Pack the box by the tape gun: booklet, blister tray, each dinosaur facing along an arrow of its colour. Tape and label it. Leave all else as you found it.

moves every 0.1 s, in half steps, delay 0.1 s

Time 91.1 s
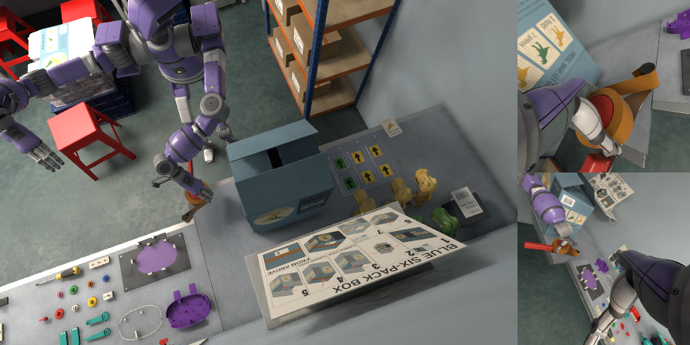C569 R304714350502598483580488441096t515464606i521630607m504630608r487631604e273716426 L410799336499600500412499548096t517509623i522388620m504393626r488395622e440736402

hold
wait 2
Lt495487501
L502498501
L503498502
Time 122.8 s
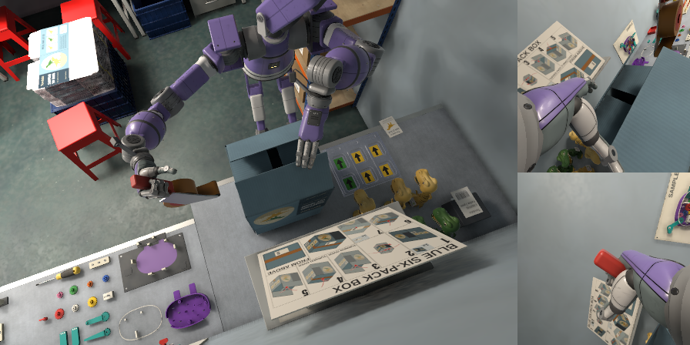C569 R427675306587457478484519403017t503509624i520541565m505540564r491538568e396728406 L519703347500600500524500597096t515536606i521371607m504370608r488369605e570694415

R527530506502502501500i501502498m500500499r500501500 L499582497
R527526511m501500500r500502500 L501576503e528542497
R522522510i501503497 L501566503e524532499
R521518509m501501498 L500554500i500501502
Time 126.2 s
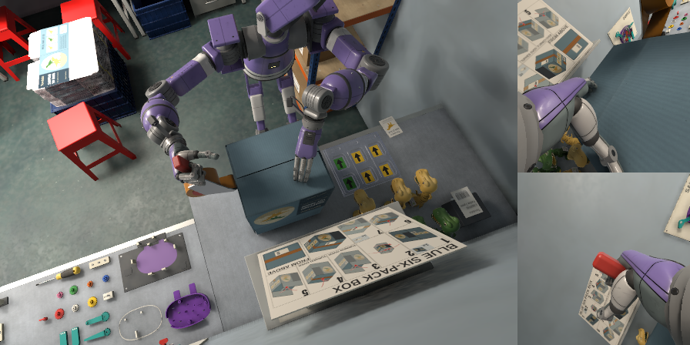C569 R457668316594475478480510402016t502509624i521540566m505540565r490547568e394722409 L518730346500600499524501597096t515537605i521370607m504370608r488369605e579710414

R600490531489500538500e521466483
R603490533489500538500e526466479
R600500531490500537500e529466481 Lt503497502
R594508529492500531500e526474483 Lt502497503
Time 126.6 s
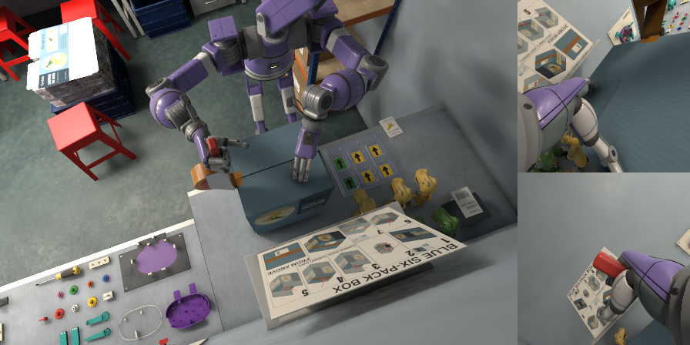C569 R478667323598504480480492402016t503509624i521540566m505540565r490547568e398714405 L518730346500600499524501597096t515537605i521370607m503370608r488369605e579711414

R583514527492500526500e526480483
R575514521493500522500e524482485 Lm501503502
R570518518496500517500
R563512518499500509500 Lm501502501
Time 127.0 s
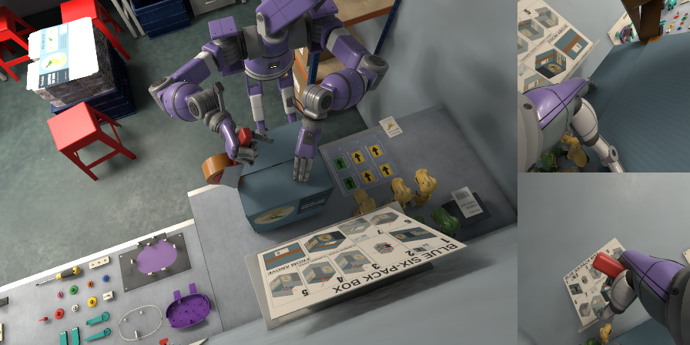C569 R494671328595524479483480403017t502508624i521540566m505540565r490547568e404708402 L518730346500600499523501597096t516537606i521370607m504371609r488369605e579710414

R555510515501500503500
R540512508 Lt500498501
R526510505
R512508501502502497500 Lm501502502
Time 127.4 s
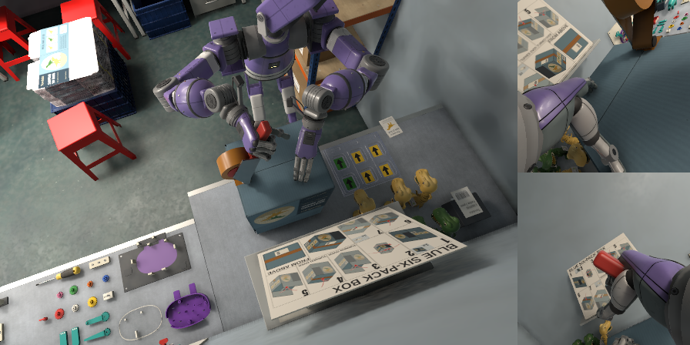C569 R504672332594528479485478404016t503510624i521541565m505540564r490547568e409706399 L518730347500600499523501597096t517536607i521370607m504370608r488369605e579711414

R505508496 Lt499499501
hold
Lt499500501
Lm501502501
Lt499500500
R503508495502500497500 L501500498t499495505i501507506m500506505r500507505
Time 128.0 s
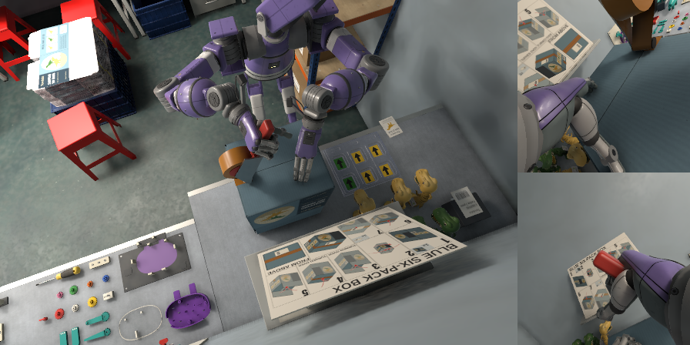C569 R505672332593529478484478404016t503509624i521541565m505540564r490547568e409706398 L518730347500600499523501597096t516536607i521370607m504370608r488369605e579711414

R507508497501500498500 L500490500t499489509i501513510m500511509r500512509
R512510501501502498500 L502478504501504503500t499488510i500514511m500512510r500513510
R517512504502502501500 L509466511497508505500t500490507i500514509m500513509r500512509
R519512503501500503500 L522460522488518511500t500493504i500514508m500512508r500512508
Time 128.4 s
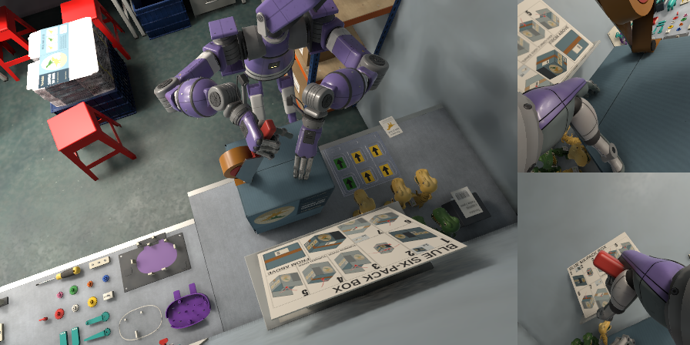C569 R506673332593530478484477404016t503509624i521541565m505540564r490547568e410705398 L518728347499600499524501597096t515528614i521381616m504379616r488379613e579710414

R513510502 L533468537477530521500i500507504m500512507r500508505
R507508500 L544482549469540528500t500496502i500505503m500505503r500506503
R504508498502502497500 L549488557467546531500t500495502m500504502r500504502
L546498557465550534500t500492504
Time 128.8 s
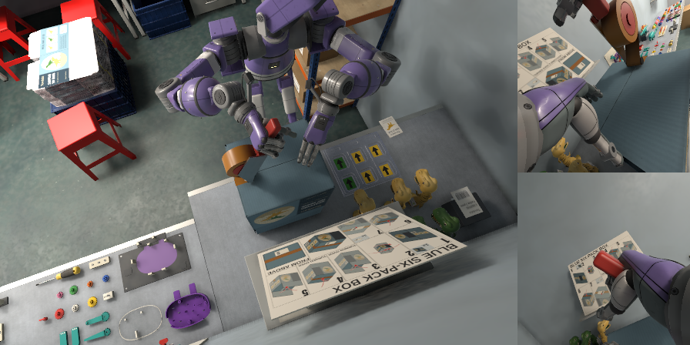C569 R509674334592533478485476404016t503509624i521541565m505540564r490547568e411705397 L524721354484598485542520588096t515520619i521392623m504392625r488391621e594716422

R501506496 L535512552462552535500t500493502i500507502m500505501
L523528549461552537500t500501500i500501500m500501500
L512544544461552537500t500498501
L503552536464548536500t500498502
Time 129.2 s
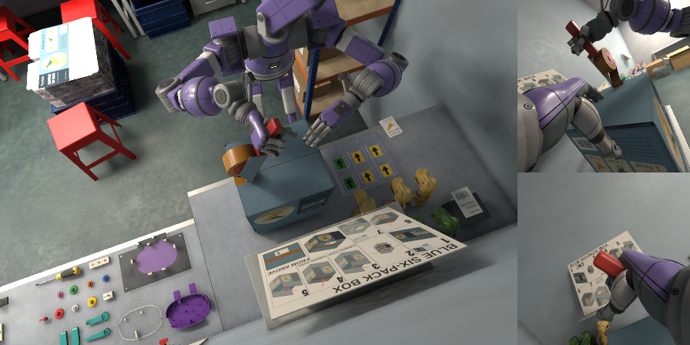C569 R509674334592533477485476404017t503509624i521541565m505540564r490547568e411705397 L531723365452583471561555557096t515513622i521398625m504395625r488394622e609737439

L495548526470540530500t500497502
L486544514478528522500t500499501
L477536502491514511500
R502506497 L471530493498506503500
